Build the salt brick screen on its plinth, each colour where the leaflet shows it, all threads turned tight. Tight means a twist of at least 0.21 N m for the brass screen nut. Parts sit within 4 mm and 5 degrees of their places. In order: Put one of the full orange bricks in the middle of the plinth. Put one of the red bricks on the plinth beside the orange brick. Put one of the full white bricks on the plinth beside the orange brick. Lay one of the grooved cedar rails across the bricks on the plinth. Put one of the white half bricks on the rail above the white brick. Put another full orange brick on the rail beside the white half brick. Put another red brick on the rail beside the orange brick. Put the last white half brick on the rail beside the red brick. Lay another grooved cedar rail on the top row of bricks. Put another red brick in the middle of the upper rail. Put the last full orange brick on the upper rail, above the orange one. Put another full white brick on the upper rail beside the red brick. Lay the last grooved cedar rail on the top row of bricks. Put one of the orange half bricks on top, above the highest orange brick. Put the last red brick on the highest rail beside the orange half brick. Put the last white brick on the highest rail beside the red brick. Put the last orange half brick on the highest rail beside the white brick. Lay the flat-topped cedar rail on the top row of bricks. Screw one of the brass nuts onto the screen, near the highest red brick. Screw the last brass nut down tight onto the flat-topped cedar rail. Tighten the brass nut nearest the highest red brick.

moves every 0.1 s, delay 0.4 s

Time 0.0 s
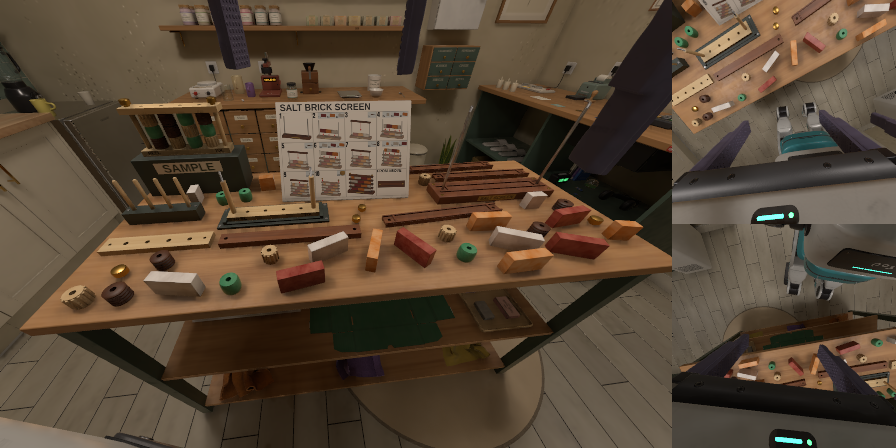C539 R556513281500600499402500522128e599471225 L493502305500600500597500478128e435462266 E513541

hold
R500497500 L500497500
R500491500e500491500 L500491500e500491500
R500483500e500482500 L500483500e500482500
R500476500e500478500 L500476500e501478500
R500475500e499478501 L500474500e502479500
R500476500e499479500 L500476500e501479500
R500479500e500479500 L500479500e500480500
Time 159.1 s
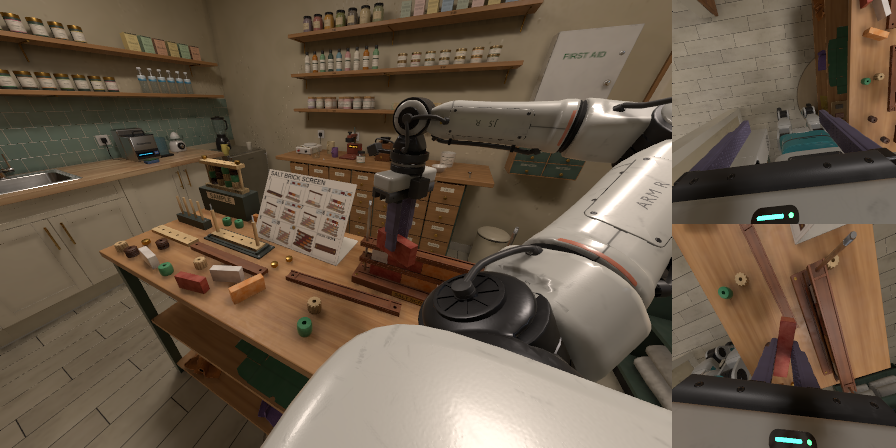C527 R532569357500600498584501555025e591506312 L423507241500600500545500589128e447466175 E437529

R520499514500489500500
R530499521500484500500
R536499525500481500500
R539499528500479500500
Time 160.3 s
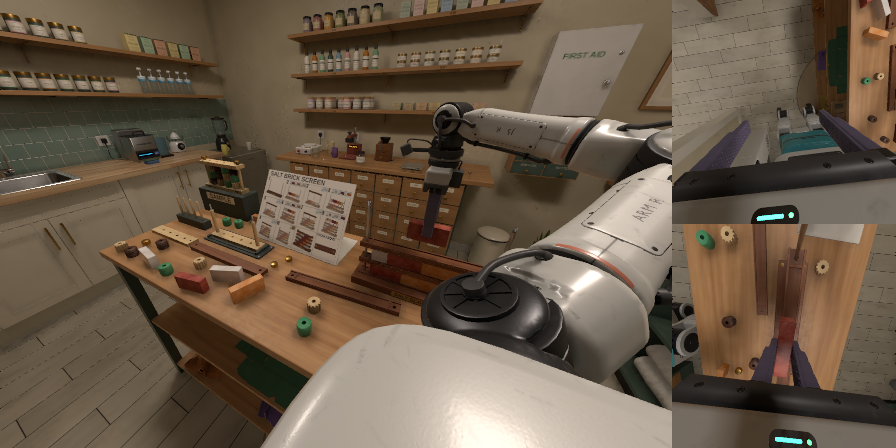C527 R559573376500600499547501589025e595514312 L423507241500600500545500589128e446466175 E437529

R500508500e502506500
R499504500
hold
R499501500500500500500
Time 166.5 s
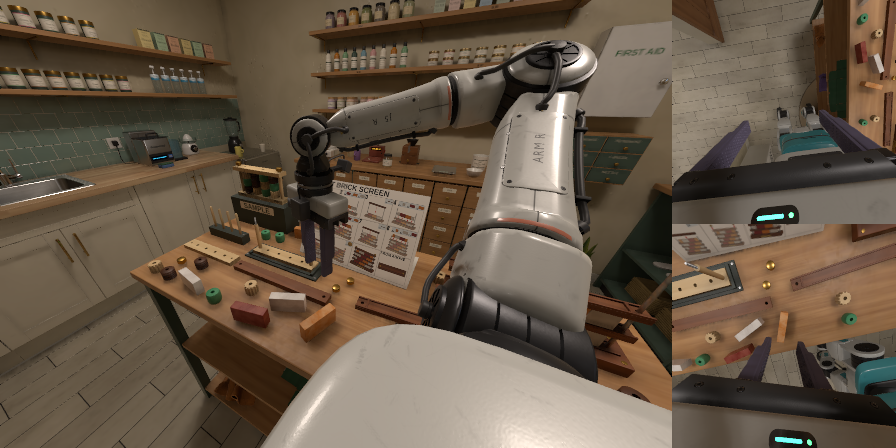C527 R488575346500600500567500425047e560493333 L423507241500600500545500589128e446466175 E437529

R497533501
R497539501
R498541500
R499540500
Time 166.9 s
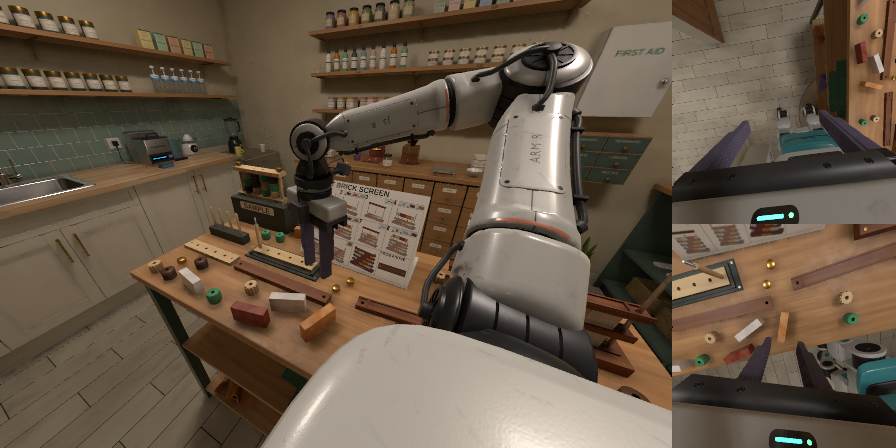C527 R487580346500600500567500425047e559493334 L423507241500600500545500589128e447466175 E437529

R499533500
R499524500
R500513500
hold
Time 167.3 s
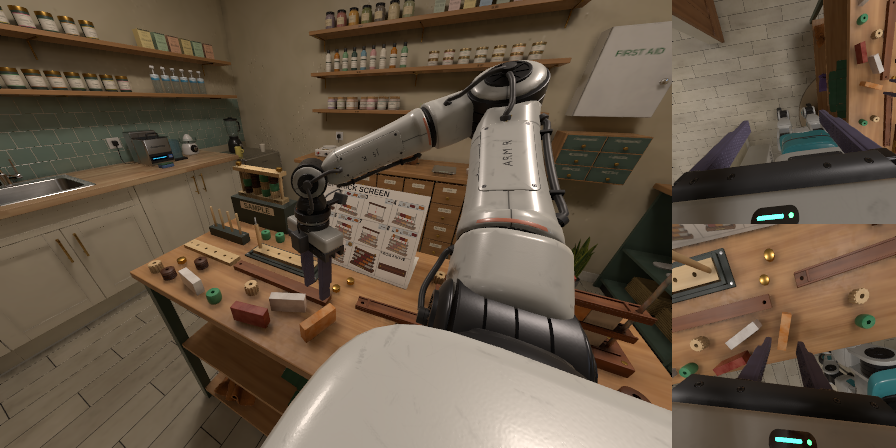C527 R486597346500600499567499425047e554498340 L423507241500600500545500589128e447466175 E437529

hold
hold
R500511500
R500523500
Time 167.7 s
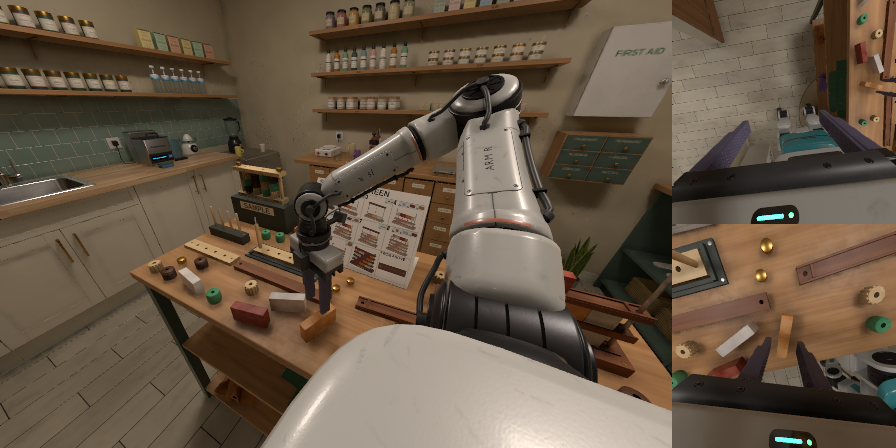C527 R486604346500600500567500425047e552500342 L423507241500600500545500589128e447466175 E437529

R500530500
R500531500
R500527500
R499520500
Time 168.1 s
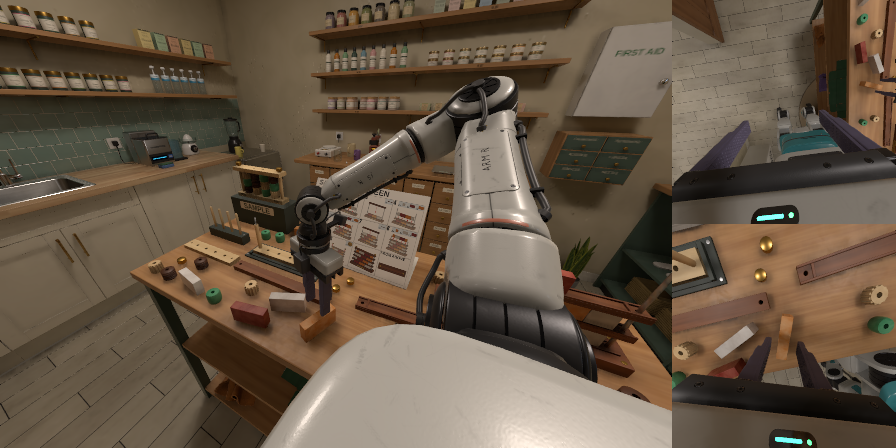C527 R486609346500600500567500425047e550502343 L423507241500600500545500589128e447466175 E437529

R499510500
R500503500
hold
R500500500500499500460
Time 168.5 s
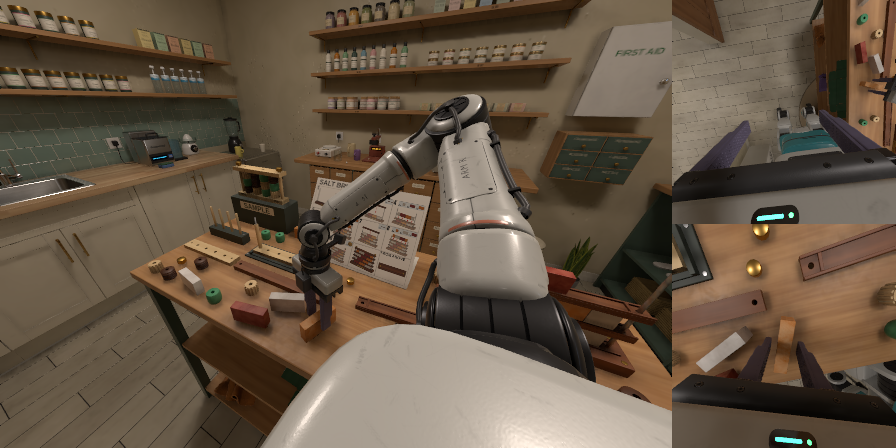C527 R486621346500600500567500425047e545507347 L423507241500600500545500589128e447466175 E437529

R500500500500499500460
R500500500500500500460
hold
R500499500500500500460
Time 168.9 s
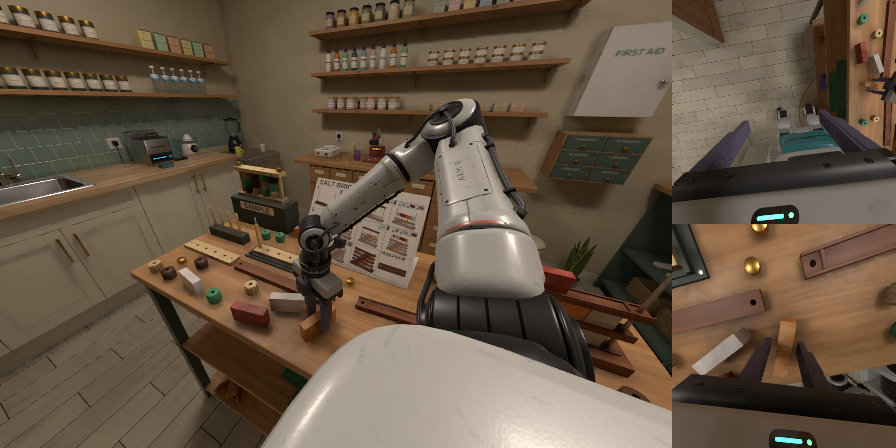C527 R486622346500600500567500426047e545508348 L423507241500600500545500589128e447466175 E437529

hold
hold
hold
hold
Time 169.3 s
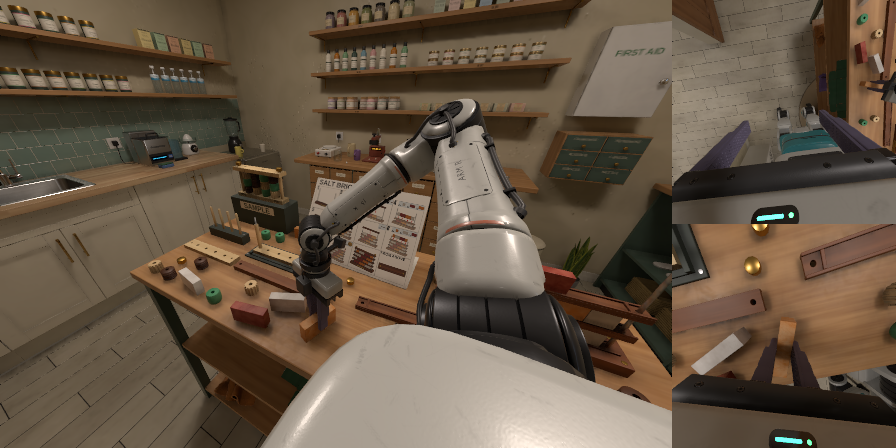C527 R486621346500600500567500426025e545508347 L423507241500600500545500589128e447466175 E437529

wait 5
R500486499
R500471500
R501459500
R504452501500498500500
R515453506500489499500
R527458511500479499500
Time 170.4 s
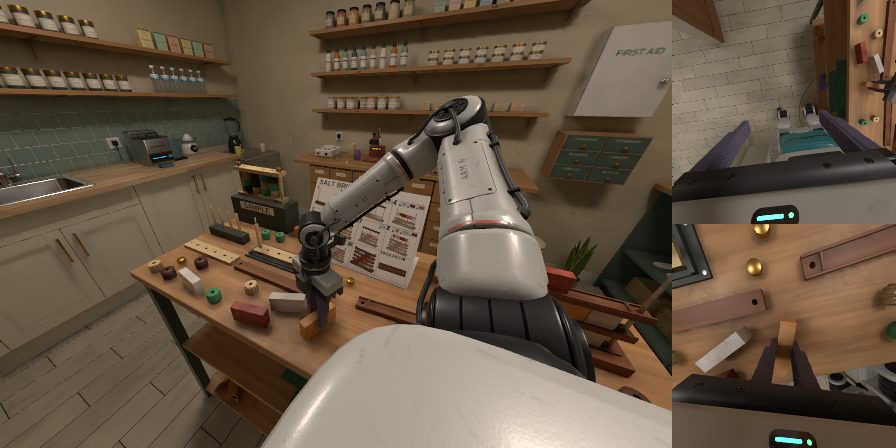C527 R486613346500600500567500426025e548505345 L423507241500600500545500589128e447466175 E437529

R535463514500474500500
R539465515500471500500
R540466516500470499500
R540467516500471499500
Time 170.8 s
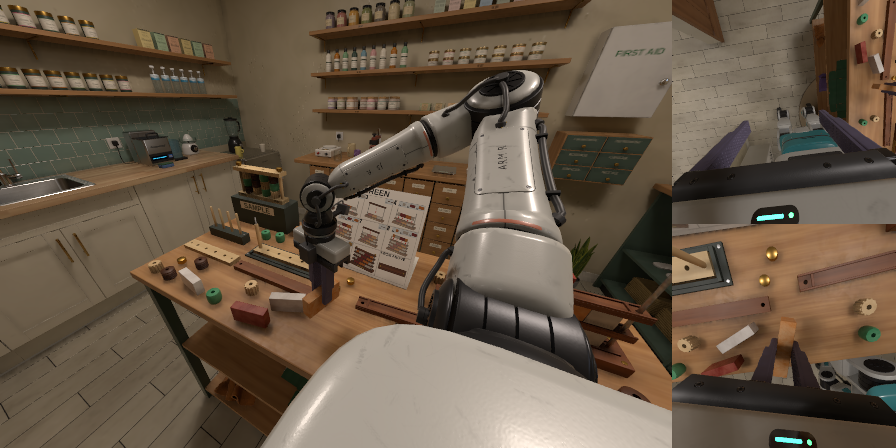C527 R492596348500600500578500438025e560498337 L423507241500600500545500589128e447466175 E437529

R539468516501471499500
R537469515501473499500
R531473513500478499500
R523480509500483499500
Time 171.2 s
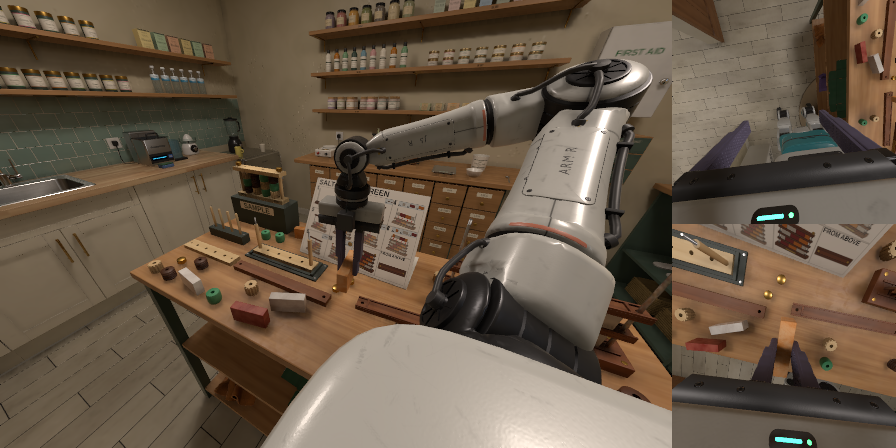C527 R509581355499600499597501477025e576498325 L423507241500600500545500589128e447466175 E437529

R512489506501490499500
hold
hold
hold
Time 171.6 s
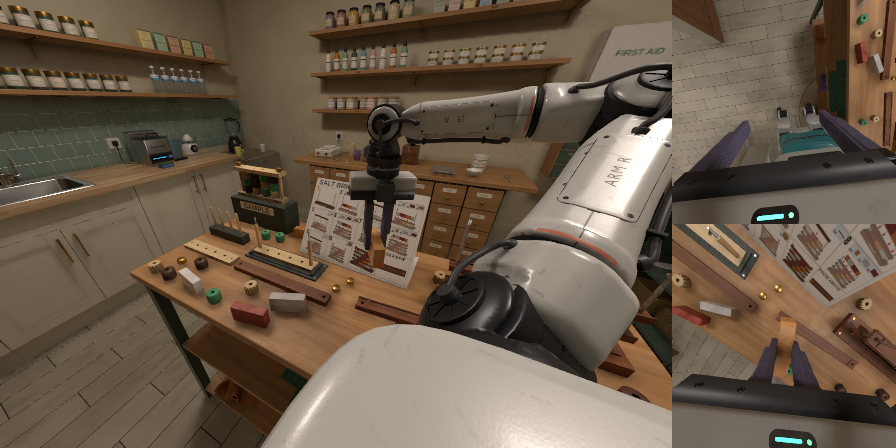C527 R522570360499600498599501511025e584499317 L423507241500600500545500589128e446466175 E437529

hold
hold
R500500500
hold
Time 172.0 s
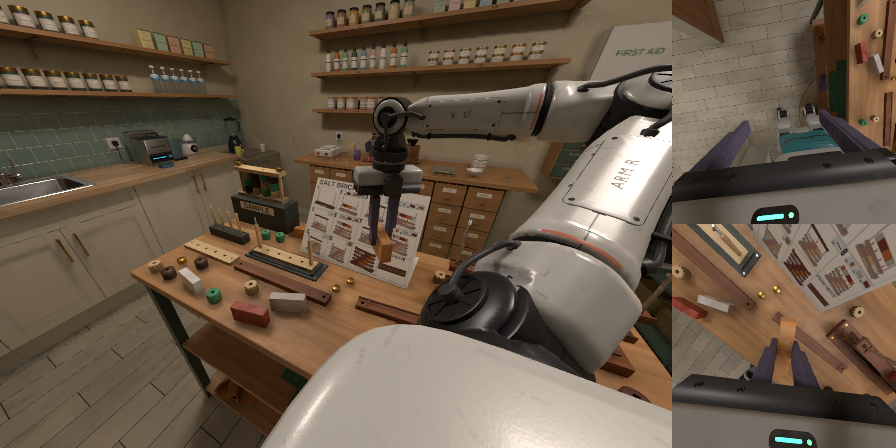C527 R523569361500600499599500514025e584499317 L423507241500600500545500589128e447466175 E437529

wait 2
B497500500
B490500500
B480500500
B469500500
B459500500
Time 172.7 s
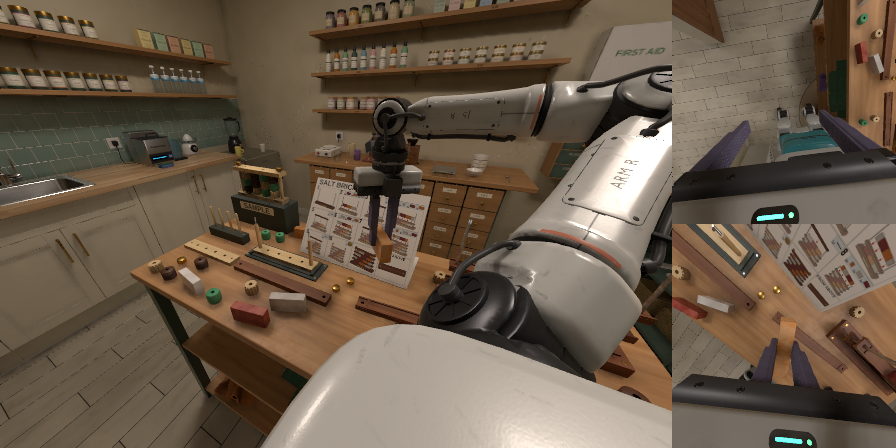C527 R523570361500600499599500514025e584499317 L423507241500600500545500589128e447466175 E437529

B450500500
B443500501
B439500501
B436500500
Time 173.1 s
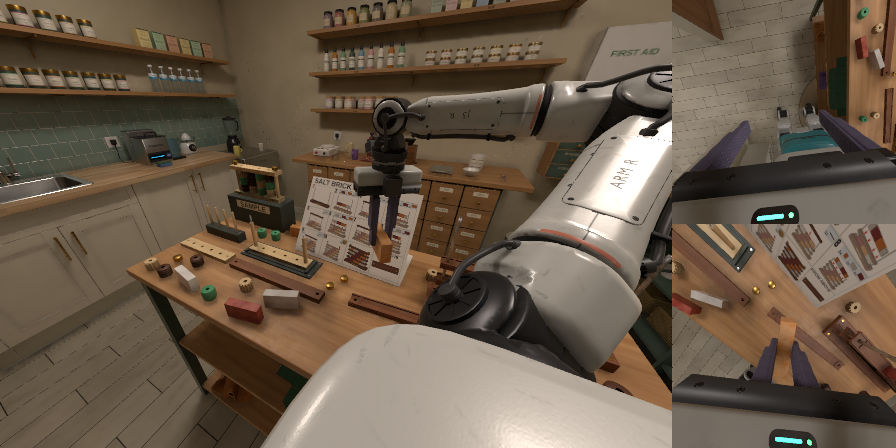C527 R523570361500600499599500514025e584499317 L423507241500600500545500589128e447466175 E437529

B434500500
B433500501
B435500501
B440500500
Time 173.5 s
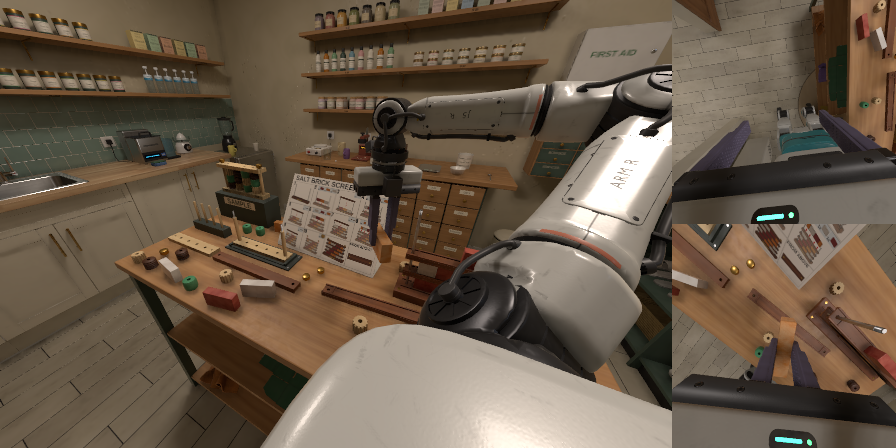C527 R523569361500600499599500514025e587499315 L423507241500600500545500589128e450466173 E437529

B445500500
B452500500
B460500500
B470500500
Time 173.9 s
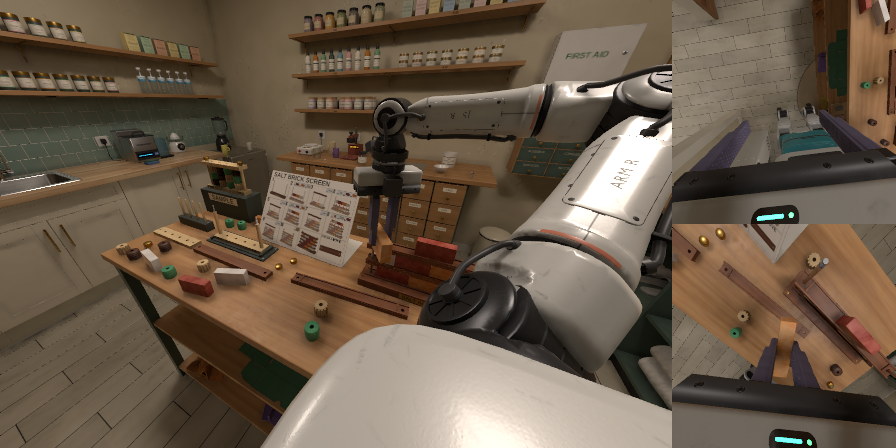C527 R523569361500600499599500514025e584500317 L423507241500600500545500589128e446466175 E437529

B480500500
B490500500
hold
hold
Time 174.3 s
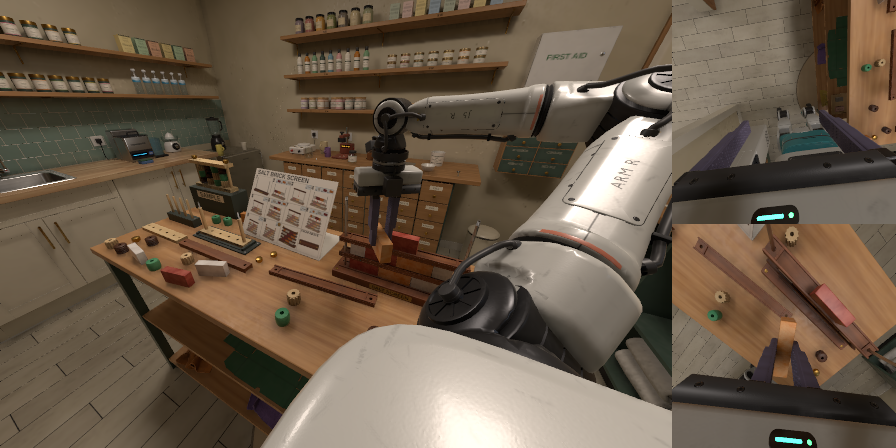C527 R523569361500600500599500514025e583500317 L423507241500600500545500589128e446467175 E437529

hold
hold
hold
hold
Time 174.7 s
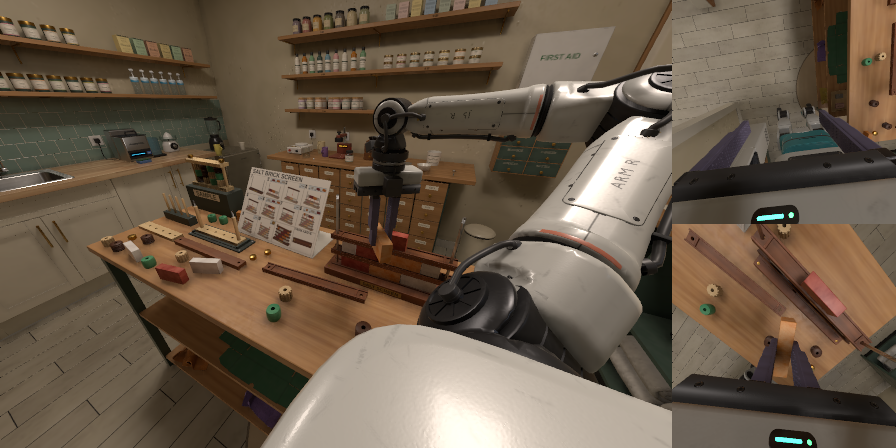C527 R523570361500600499599500514025e584499317 L423507241500600500545500589128e447466175 E437529

hold
R509499504500493500500
R520499508500485500500
R529499511500479500500
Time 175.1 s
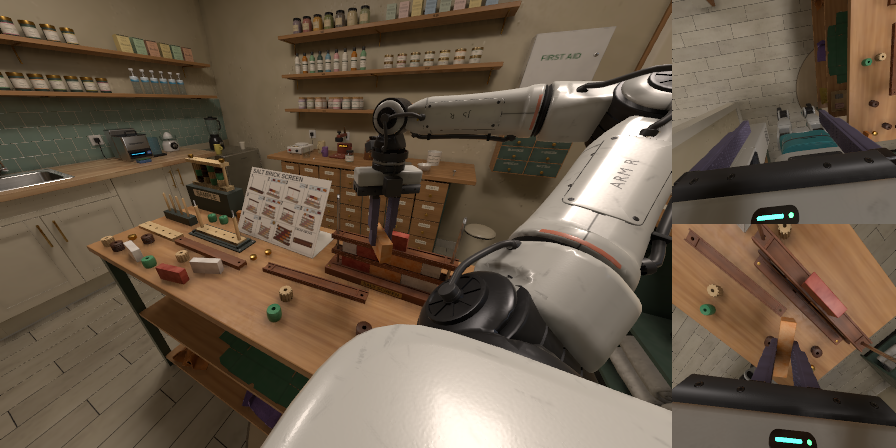C527 R523570361500600499599500514025e584499317 L423507241500600500545500589128e447466175 E437529

R534499514500474500500
R537499515500471500500
R539499516500470499500
R540499516501470499500
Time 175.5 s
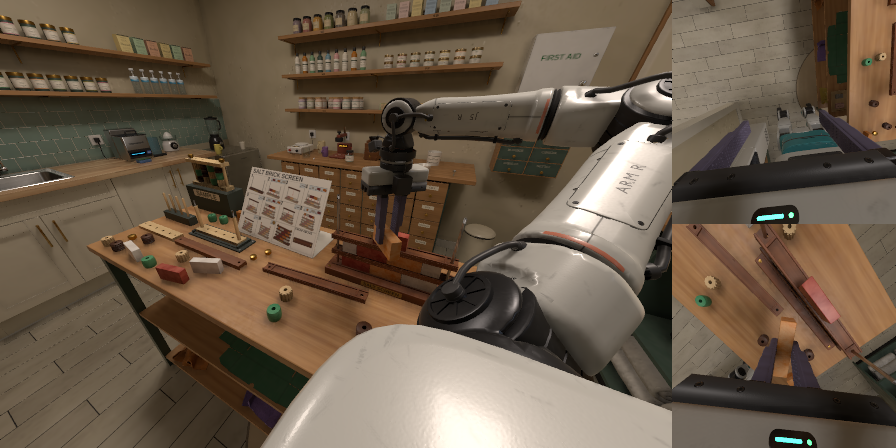C527 R530569364500600499595501533025e587502315 L423507241500600500545500589128e446466175 E437529

R539499515501471499500
R535499514500473499500
R529501512500477500500
R517508507500486500500
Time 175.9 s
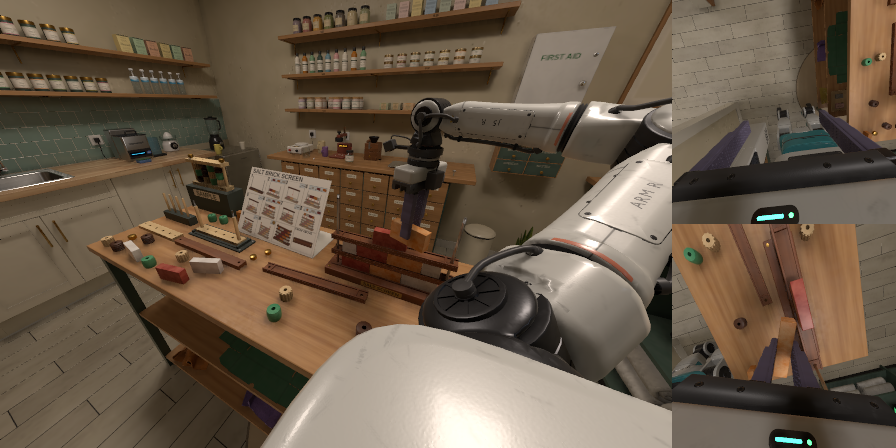C527 R547569371499600499571501570025e592508311 L423507241500600500545500589128e447466175 E437529

R505515503500494499500
R499520501
R498523500
R498522500
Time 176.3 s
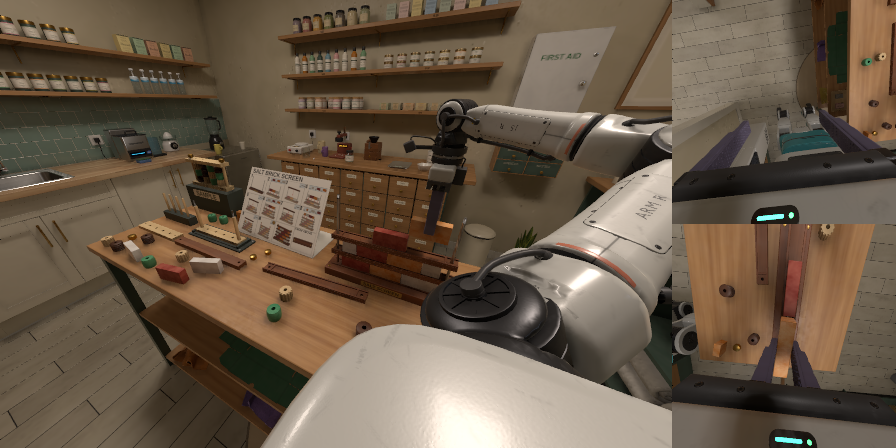C527 R559571376499600499545501589025e595512310 L423507241500600500545500589128e446466175 E437529

R499518501
R499513500e502507501
R499509500
R500504500
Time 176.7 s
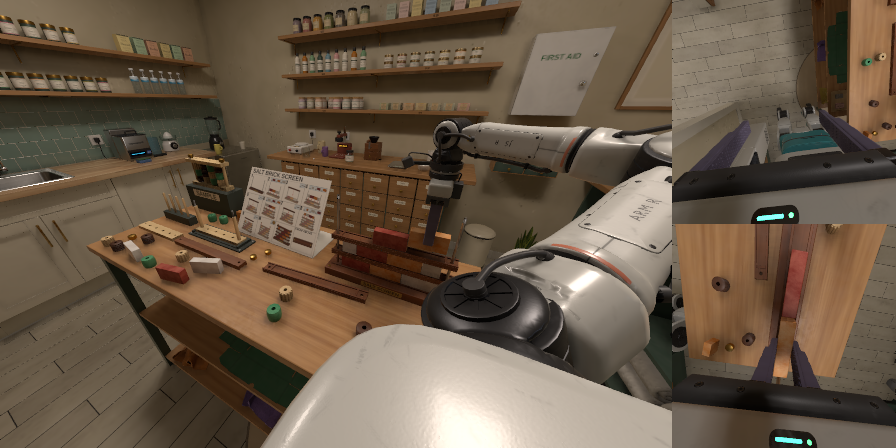C527 R559582376500600499544501590025e595514311 L423507241500600500545500589128e446466175 E437529

hold
hold
R500502500500500500522
hold
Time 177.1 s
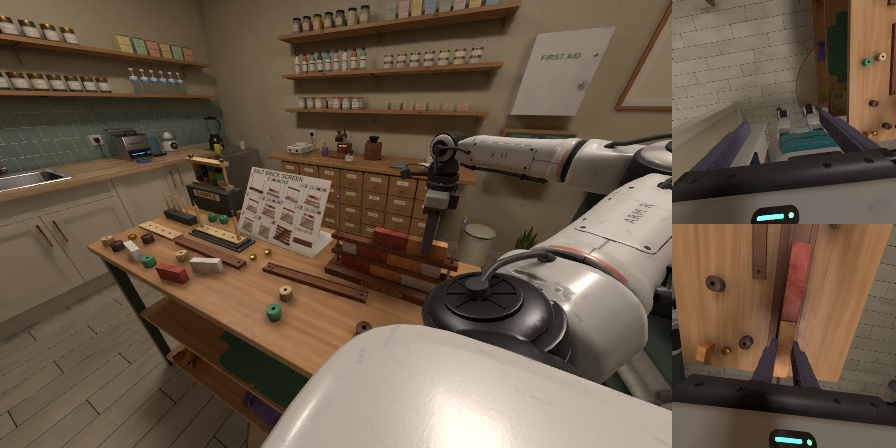C527 R559585376500600499544501590025e596516312 L423507241500600500545500589128e447466175 E437529

hold
hold
R500500500
hold
R500497500
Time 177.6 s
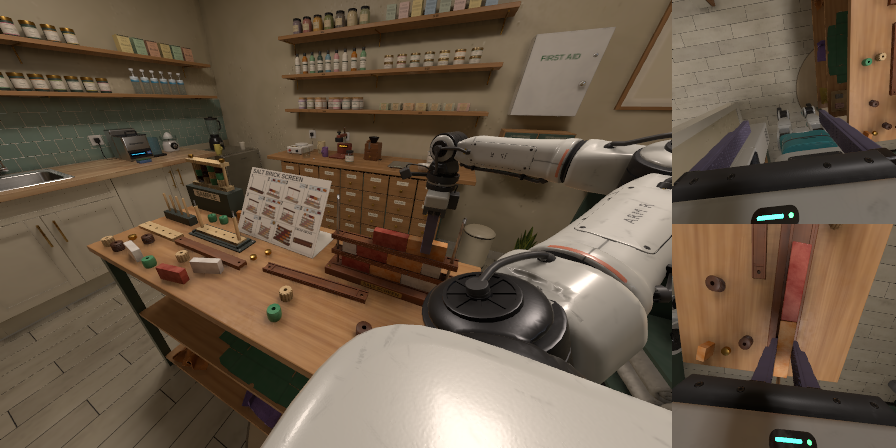C527 R559585376500600499544501590045e596516312 L423507241500600500545500589128e447466175 E437529

R500487500
R499474499
R492463494500498500500
R483460488500496500500
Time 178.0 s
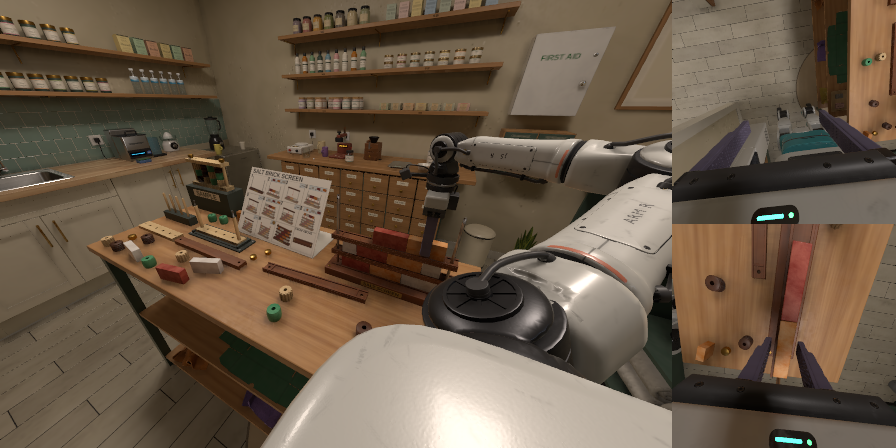C527 R559585376500600499544501590047e596516312 L423507241500600500545500589128e447466175 E437529

R471465481500494500500
R463472475500492500500
R461476473500492500500
R462477474499492501500e493496509
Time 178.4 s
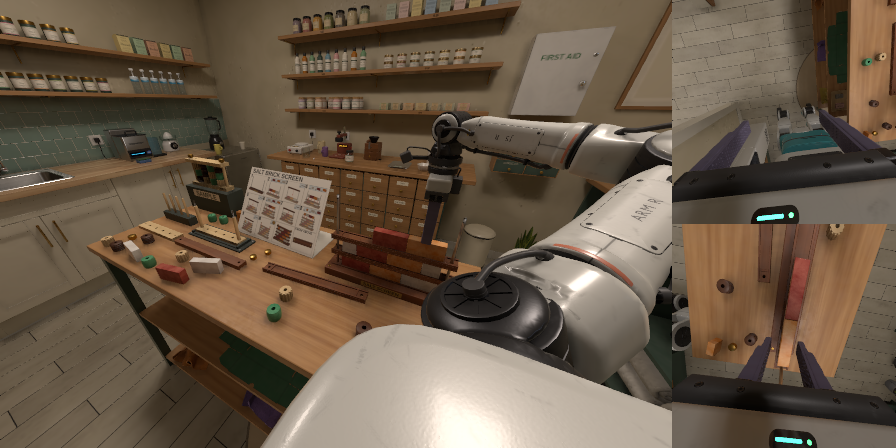C527 R554569373500600499540500592047e594512311 L423507241500600500545500589128e447466175 E437529

R468481479499493501500
R476487484499495501500
R487493491
R496498497500499500500
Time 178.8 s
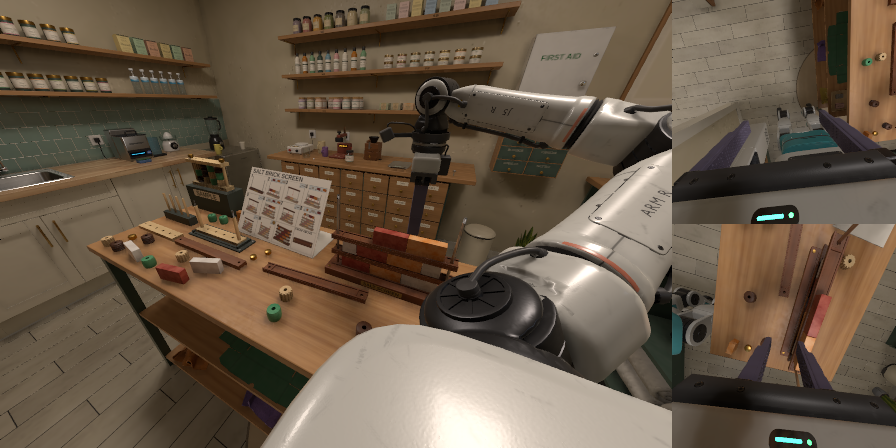C527 R539559363501600500530500595047e592508313 L423507241500600500545500589128e447466175 E437529

hold
R500500501
B501500500
B504500500
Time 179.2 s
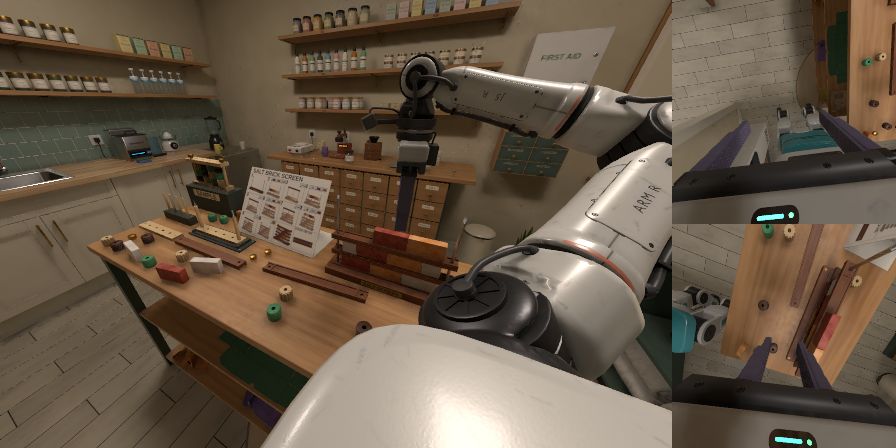C527 R533555358501600500526500597047e590507315 L423507241500600500545500589128e447466175 E437529

B511500500
B519500500
B528500500
B535500499
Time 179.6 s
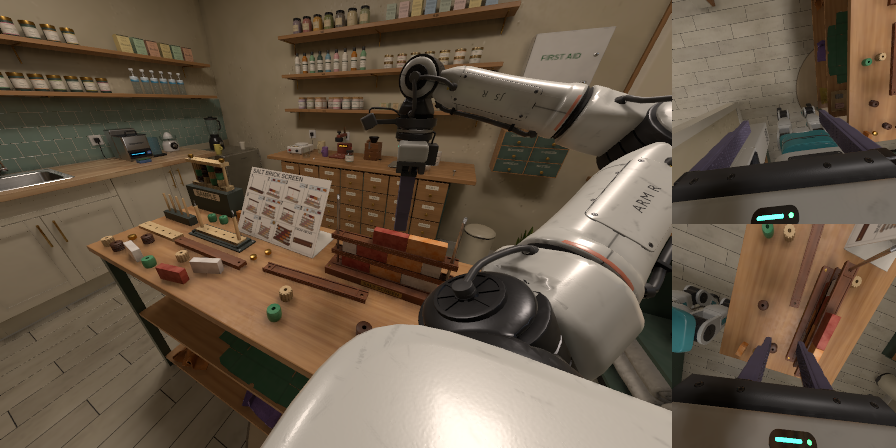C527 R533555359500600500526500597047e590507315 L423507241500600500545500589128e446466175 E437529

B542500499
B548500500
B554500500
B558500499
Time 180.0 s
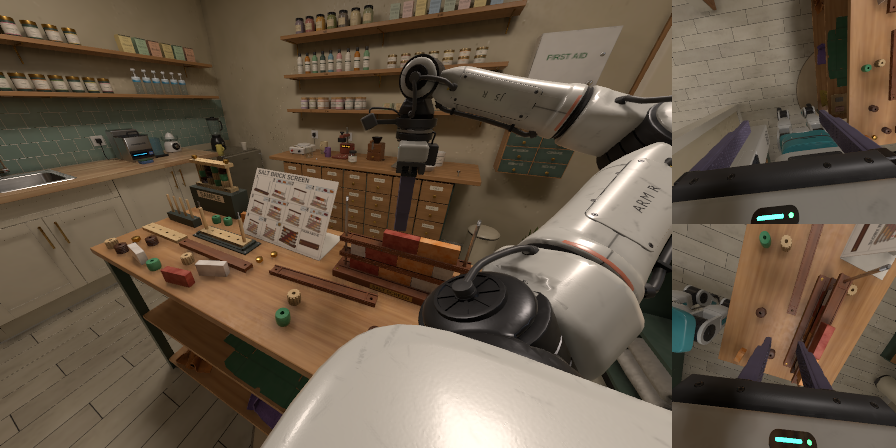C527 R533555359500600500526500597047e592507314 L423507241500600500545500589128e449466174 E437529

B562500499
B566500499
B568500500
B570500500
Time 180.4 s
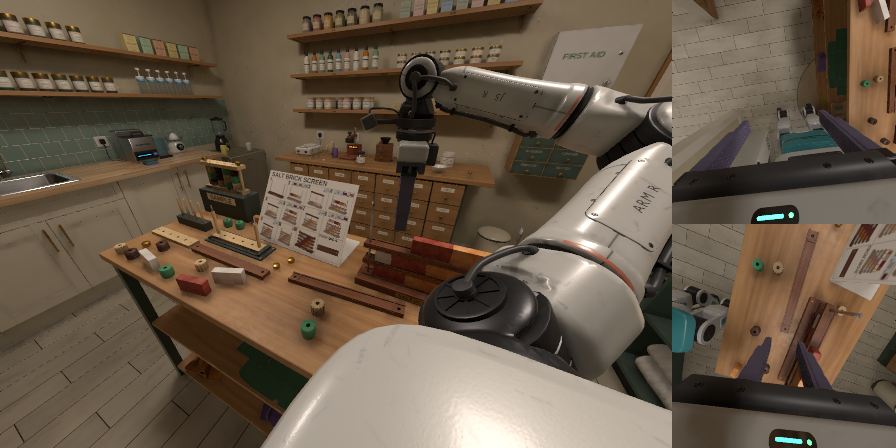C527 R533555359500600500526500597047e593507313 L423507241500600500545500589128e450466173 E437529

B570500499
B570500499
B569500499
B567500499
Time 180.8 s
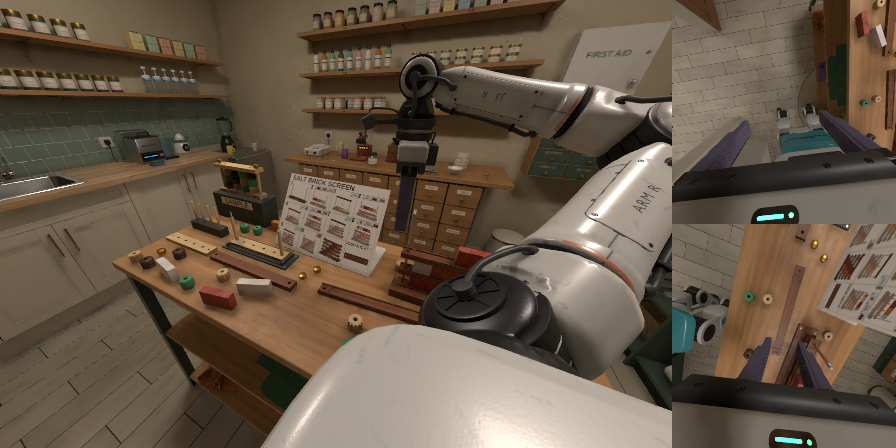C527 R533555359500600500526500597047e590507315 L423507241500600500545500589128e447466175 E437529

B563500499
B559500500
B554500500
B549500500
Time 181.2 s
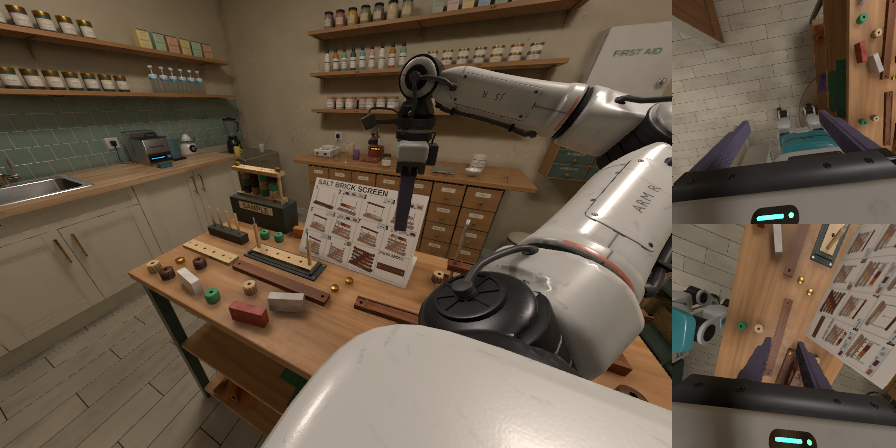C527 R533555359501600499526500597047e590507315 L423507241500600500545500589128e447466175 E437529

B543500499
B536500499
B529500500
B522500500
